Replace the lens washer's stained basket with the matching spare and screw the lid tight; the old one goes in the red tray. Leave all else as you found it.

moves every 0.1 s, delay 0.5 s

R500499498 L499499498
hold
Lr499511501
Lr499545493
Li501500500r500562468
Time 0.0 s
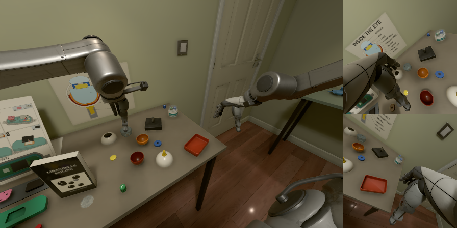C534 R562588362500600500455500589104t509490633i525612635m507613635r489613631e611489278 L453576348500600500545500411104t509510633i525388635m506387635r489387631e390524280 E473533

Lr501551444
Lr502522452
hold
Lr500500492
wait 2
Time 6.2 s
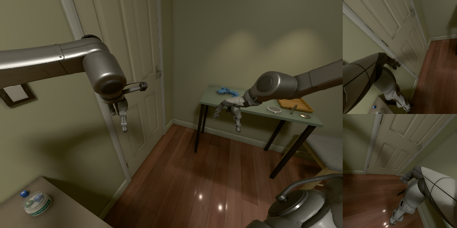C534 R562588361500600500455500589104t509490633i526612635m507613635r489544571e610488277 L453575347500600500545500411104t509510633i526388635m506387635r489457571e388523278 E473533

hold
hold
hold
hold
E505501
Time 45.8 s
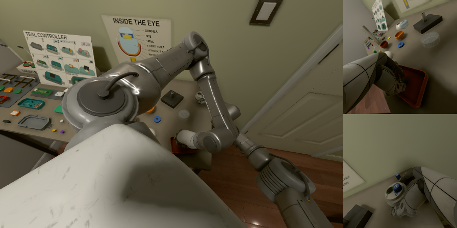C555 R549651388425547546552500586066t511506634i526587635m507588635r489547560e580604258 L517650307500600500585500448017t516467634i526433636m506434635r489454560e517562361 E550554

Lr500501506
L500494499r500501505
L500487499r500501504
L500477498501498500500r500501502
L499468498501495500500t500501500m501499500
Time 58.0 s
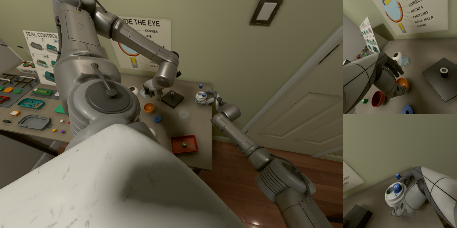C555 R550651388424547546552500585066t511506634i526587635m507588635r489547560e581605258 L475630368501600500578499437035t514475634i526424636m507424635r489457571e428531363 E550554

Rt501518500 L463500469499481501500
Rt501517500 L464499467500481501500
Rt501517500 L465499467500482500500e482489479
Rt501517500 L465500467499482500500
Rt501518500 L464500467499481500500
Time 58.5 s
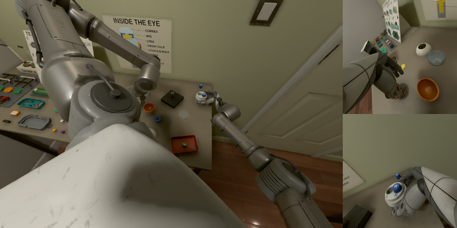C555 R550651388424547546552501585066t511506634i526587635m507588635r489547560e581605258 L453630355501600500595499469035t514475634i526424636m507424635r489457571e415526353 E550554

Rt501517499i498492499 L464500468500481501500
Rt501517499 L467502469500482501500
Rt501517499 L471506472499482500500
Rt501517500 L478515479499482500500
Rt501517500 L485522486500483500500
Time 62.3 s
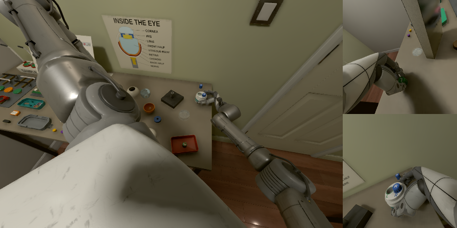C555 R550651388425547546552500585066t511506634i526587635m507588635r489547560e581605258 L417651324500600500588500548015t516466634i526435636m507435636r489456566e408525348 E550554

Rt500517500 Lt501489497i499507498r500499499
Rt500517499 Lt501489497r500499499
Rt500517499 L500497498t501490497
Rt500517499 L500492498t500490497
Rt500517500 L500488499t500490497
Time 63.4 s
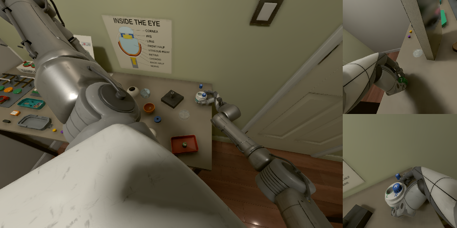C555 R550651388425547546552500585066t511506634i526587635m507588635r489547560e581605258 L417649325500600500588500548014t516466634i526435636m506436635r489454560e407523345 E550554

Rt500517500 L500494498500501500500t500491498
Rt500517500 L500486498500503500500t500491498i498506498
Rt500518499 L500476499500507500500t500490497
Rt500518499 L501468500501512500500t500490497
Rt500518499 L507468505501516500500t500491497
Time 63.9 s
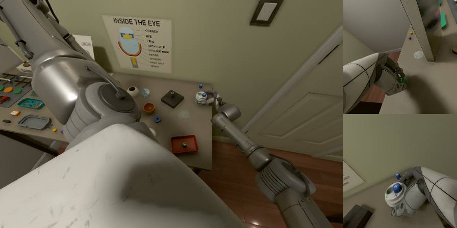C555 R550651388425547546552500585066t511506634i526587635m507588635r489547560e581605258 L417647325500600500588500548015t516466634i526435636m507436635r489454560e406521344 E550554

Rt500517499 L516475512500518501500t500491498i499507498e494494489
Rt500517499 L525486521500518501500t500491498
Rt500517499 L533495528500518500500t500491498
Rt500517499 L537499530500519500500t500491498
Rt500517500 L537499530501519500500t500491498
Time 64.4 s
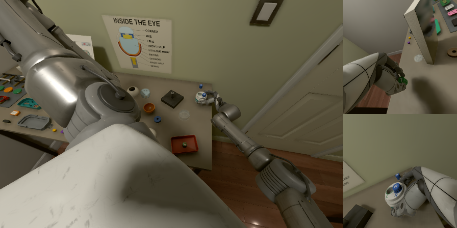C555 R550651388424547546552500585066t511506634i526587635m507588635r489547560e581605258 L417637325500600500593500538015t516466634i526435636m507435635r489454560e402514335 E550554

Rt500518500 L536499530501518500500t500491497
Rt501518500 L536499530501518500500t500491497
Rt501518500 L537499530501519499500t500491498
Rt501518499 L537499529500519499500t500491498
Rt501518499 L537499527500518500500t500491498
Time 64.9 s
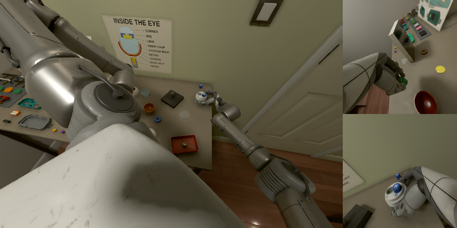C555 R550652388425547546552500585066t511506633i526587635m507588635r489547560e581605258 L431630337500600499600500504015t516466634i526435636m507435635r489454560e404516339 E550554

Rt501518499 L538499525501518500500t500491498
Rt501517500 L540500522501518499500t500491498
Rt501518500 L541500520501519499500t500491498e526508518
Rt501518500 L542499518501519499500t500490498e527509516
Rt501518499 L543499516501518500500t500490497e526509516
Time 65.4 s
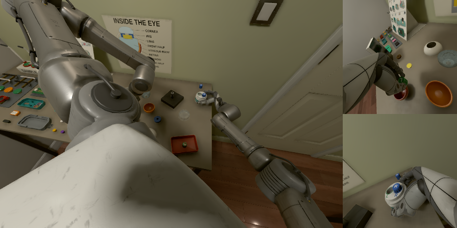C555 R550652388425547546552500585066t511506634i526587635m507588635r489547560e581605258 L451630354500600499595500469015t516466634i526435636m507435635r489454560e413524351 E550554

Rt501518499 L544499513500518500500t500491497
Rt501518499 L545499513500518499500t500491497
Rt501518500 L546499512501519499500t500491498
Rt501518500 L545499512501519499500t500491498m500502500
Rt501518500 L545499512500518499500t500491498
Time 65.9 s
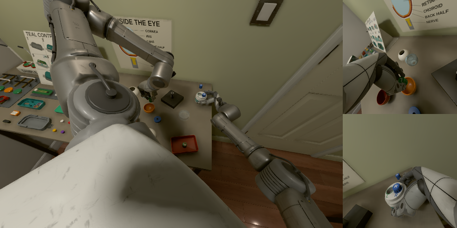C555 R550651388425547546552500585066t511506634i526587635m507588635r489547560e581605258 L473630367500600500579500438015t516466634i526435636m507435635r489454560e426530361 E550554

Rt501518499i498492499 L545500512500518499500t500491498
Rt501518499 L545500512501518499500t500491498m499503499e528505507
Rt501518499 L545499512501518499500t500491497e526502506
Rt501518500 L545499512500519499500t500491497
Rt501518500 L545499512500519499500t500491497
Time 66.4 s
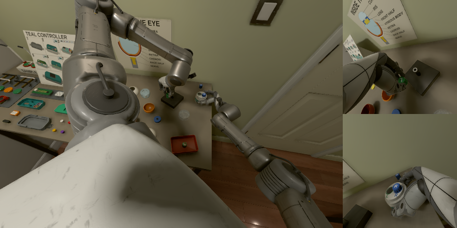C555 R550651388425547546552500585066t511506634i526587635m507588635r489547560e581605258 L496630374499600500556500417015t516466634i526435636m507435635r489454560e441535368 E550554

Rt501518500 L545499512501518499500t500491498
Rt501518499 L545500512501518499500t500491498
Rt501518499 L537503510500516499500t500491498
Rt501518499 L524507506500513499500t500491498
Rt501518500 L512510503500508499500t500491498
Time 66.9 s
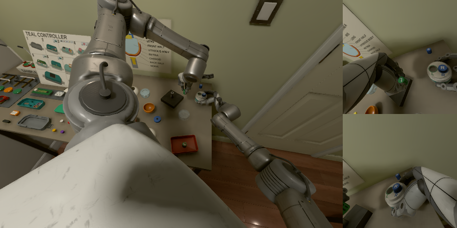C555 R550651388425547546552500586066t511506634i525587635m507588635r489547560e581605258 L523630383499600500520500402015t516466634i526435636m506436635r489454560e455537372 E550554

Rt501518500 L503512500t500491498
Rt501518500 L500510499t500491497
Rt501518500 L500505499t500491497
Rt501518499 L499502499t500491497
Rt501518499 Lt500491498
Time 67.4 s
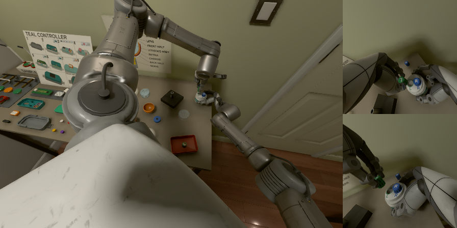C555 R549651388425547546552500586066t511505634i525587635m507588635r489547560e580605258 L544631389499600500489500401015t516466634i526435636m506436635r489454560e465540374 E550554

Rt501518499 Lt500491498
Rt501518500 Lt500491498
Rt501518500 Lt500491498
Rt501518500 Lt500491498
Rt501518499 Lt500491498
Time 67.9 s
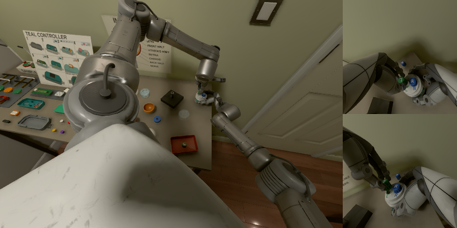C555 R549651388425547546552500586066t511505634i525587635m507588635r489547560e581605258 L545636389500600500487500401015t516466634i526435636m506436635r489454560e466542374 E550554

Rt501518499 L500500498t500491498
Rt501518499 L499501498t500491497
Rt500518500 L499502498t499491497
Rt500518500 L499502498t499491497i498507498
Rt500518500 L500502498t499491498m501502499
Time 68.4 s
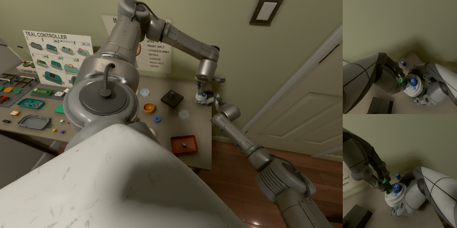C555 R549651388425547546552500586066t511505634i525587635m507588635r489547560e581605258 L545636389500600500487500401015t516466634i526435636m506436635r489454560e466542374 E550554

Rt500518499i499492499 L500502499t499491498
Rt500518499 L500502499t499491498
Rt500518499 L500502499t499490497m500502499
Rt500518499 Lt499491497
Rt500518500 Lt499491497
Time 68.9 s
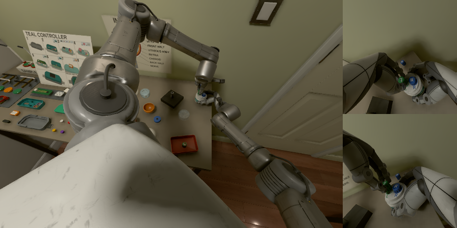C555 R550651388425547546552500586066t511505634i525587635m507588635r489547560e581605258 L545637389500600500487500401015t516466634i526435636m506436635r489454560e466543374 E550554

Rt500518500 Lt499491498
Rt500518500 Lt499491498
Rt500518499 Lt499491498
Rt500518499 Lt499491498
Rt500518499 L500500498t499491498
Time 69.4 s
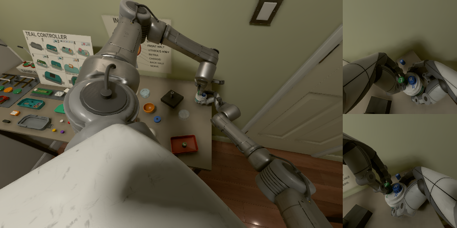C555 R549651388425547546552500586066t511506634i525587635m507588635r489547560e581605258 L545639389500600500487500401015t516466634i526435636m507435635r489454560e467544374 E550554

Rt500518499 L500503498t499491497
Rt500518500 L499506499t499493498i499505498
Rt500518500 L499505499t500498500i500502500m500501500
Rt500518499 Lt500501500i500499500m500499500
Rt500518499 L500500498
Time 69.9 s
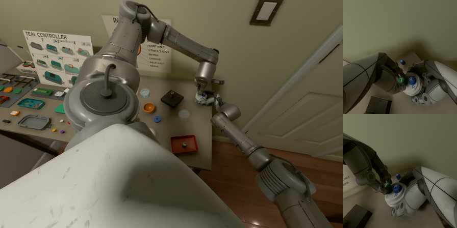C555 R549651388425547546552500586066t511506634i525587635m507588635r489547560e581605258 L545639389500600500487500401015t516466634i526435636m507435635r489454560e467544374 E550554

Rt500518499 Lt500501500i500499500m500499500
Rt500517499 Li500498500m500499500
Rt500518500 Lt500503500i500496500m500496500
Rt500518500 Lt499506500i500489500m500491500r500501504
Rt500518500i500492500 Lt499507500i499489500m500493500r500503507
